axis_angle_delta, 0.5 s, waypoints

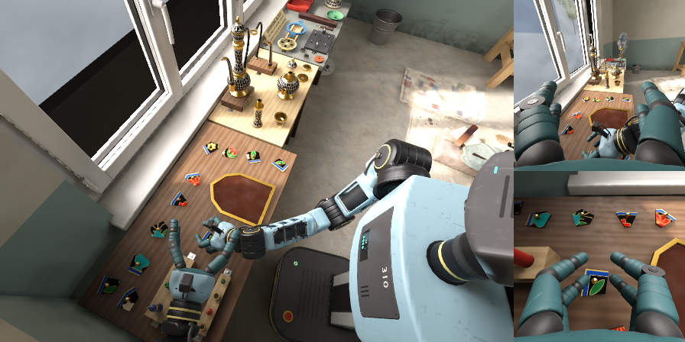R 530 -41 68, 72 -13 -68, -17 -98 1, 29, tips 19 -22 131, 19 23 131, -19 23 131, -19 -23 131. L 475 22 339, 10 -99 -7, -99 -9 -8, 112, tips 19 66 131, 19 -66 131, -19 -66 131, -19 66 131. Base. Camera 362 142 869, 7 -49 -87, -97 -23 6

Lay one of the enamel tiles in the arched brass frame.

right position: -0.1 0.3 -0.5; rotation: 0.40 0.91 0.10 0.6; gripper: 2.8; thumb: 0.0 0.2 0.0; index: 0.0 -0.3 0.0; middle: 0.0 -0.3 0.0; ring: 0.0 0.3 0.0
left position: 0.0 0.0 0.0; rotation: 0.36 -0.88 -0.31 0.1
